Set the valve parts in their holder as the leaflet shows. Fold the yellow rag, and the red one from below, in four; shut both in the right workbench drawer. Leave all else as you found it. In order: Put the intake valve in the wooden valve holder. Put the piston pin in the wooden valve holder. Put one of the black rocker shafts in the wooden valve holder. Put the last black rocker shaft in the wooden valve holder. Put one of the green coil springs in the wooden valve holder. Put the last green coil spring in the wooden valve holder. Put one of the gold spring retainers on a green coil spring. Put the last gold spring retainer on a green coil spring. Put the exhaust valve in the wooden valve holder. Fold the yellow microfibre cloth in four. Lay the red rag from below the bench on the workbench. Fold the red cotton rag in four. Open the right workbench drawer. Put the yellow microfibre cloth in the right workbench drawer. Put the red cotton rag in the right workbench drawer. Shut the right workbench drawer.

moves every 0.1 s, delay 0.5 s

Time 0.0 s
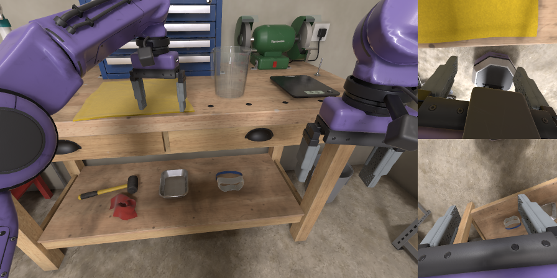C534 R551558306500600500401500511094e597516238 L470553363500600500599500489094e446525287 E506534

hold
E510497
E534489
E568478
E600467
E621460
E624459
E610464
E579475
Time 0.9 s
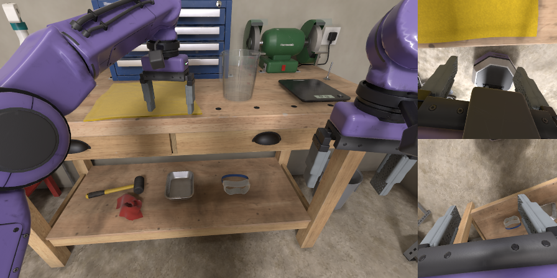C532 R559559300500600500402500522094e598517227 L485553365500600500598500478094e453525292 E513532

hold
hold
hold
hold
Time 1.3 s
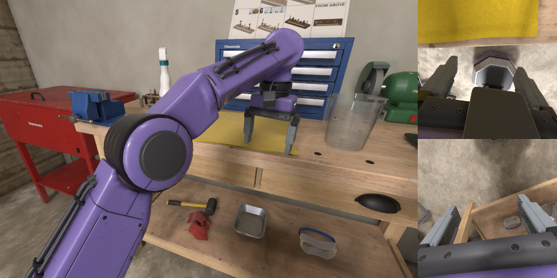C524 R585562267500600500421500561094e589521184 L545557357500600500579500439094e485529305 E538524

hold
hold
hold
E491495
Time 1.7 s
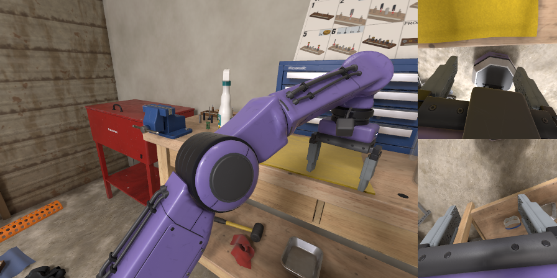C520 R592564248500600500435500576094e578522166 L572558344500600500564500424094e502531306 E550520

E467481
E435463
E405445
E390437
E394439
E419454
